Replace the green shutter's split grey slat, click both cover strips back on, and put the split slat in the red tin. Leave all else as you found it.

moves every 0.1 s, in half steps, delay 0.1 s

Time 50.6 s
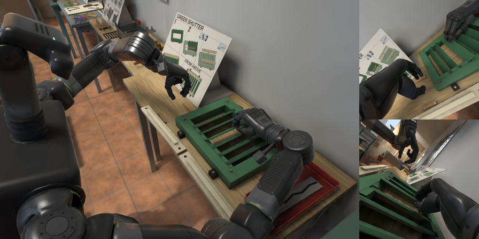C541 R546627390470576558464435567002t514537625i523555625m507554626r490543556l478542551e519623295 L496609415500600500412500452025t515473624i524433625m506433625r490459566l479461559e425588459

R490510513488500492500m499489494
R491508515477502488500
R490506513471502484500
R492506512470500485500
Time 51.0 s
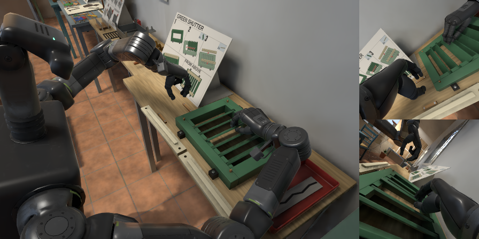C541 R545630392473581552461441571002t515537625i523555625m507554625r490543556l478542551e520621296 L496609415500600500412500452027t515474624i524433625m506432626r490460566l479461559e425588459

R490508513471500484500
R491510515474500485500
R493508509482500488500
R497504503
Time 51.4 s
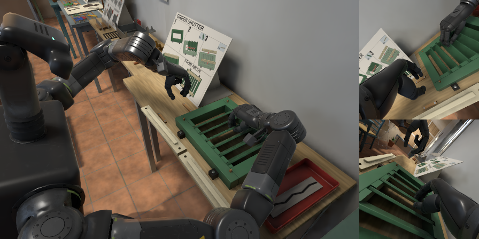C541 R544631394482591536456460580002t515537625i523554625m507554625r490543556l478542551e521615299 L496609415500600500412500452027t515474624i524432625m506432626r490460566l479461559e425588459

Ri499496498m498490495
hold
hold
R499500498t501510497i500497499m500494497 L464522483
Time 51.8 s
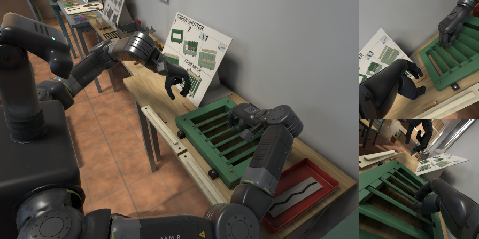C541 R543632394484593533455464582002t514536625i523554625m506554625r490543556l478542551e521614300 L496609415500600500412500452027t515474624i524432625m506432626r490460566l479461559e425588459

R498502501t500502500i500499500m500499500 L427546468e464500518
Rt500499500i500501500m501501500e503494501 L401566458e455504522
Rt500499500i500502500m500502500 L405560462e463506516
Rt500499499i500502500m500502500 L436540473
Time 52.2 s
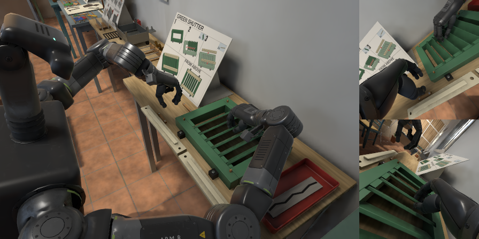C541 R543633395484593533455464582005t515535626i523555625m506554625r490543556l478542551e521614300 L485616410501600500412501452027t515474624i524432625m506432626r490460566l479461559e420588461

R500494496t500498499i500503500m500503500 L468518487
R505482487t500494499i500506500m500506500r500499502l500499502
R509468476t500496499i500505500r500499504l500499503
R513458468t500499499r500497505l501498505
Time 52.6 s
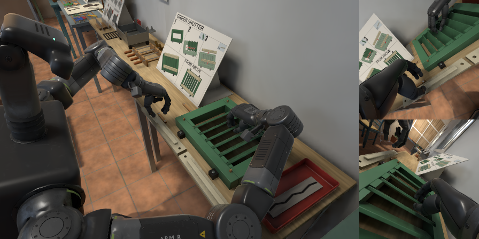C541 R544632394485593533455464582011t515532625i523558625m506558625r490542556l478542551e521613299 L477622407500600500412500452027t515474624i524432625m506432626r490460566l479461559e417590462

R513454464498502501500r500499506l500499503
R516452452498504501500l501498504
R517450438500508500500t500501500r500500504
R516452417500514500500l501499503
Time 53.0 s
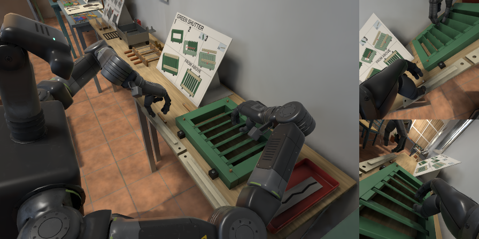C541 R547624388485593532456464583016t515531624i523562625m506562625r490540563l478540556e523610296 L477622407500600500412500452027t515474624i524432625m506432626r490460566l479461559e418590462

R516454402500520500500r500500502
R514458392498524501500e494492396
R514460390499524503500e488488396
R514458392499524503500
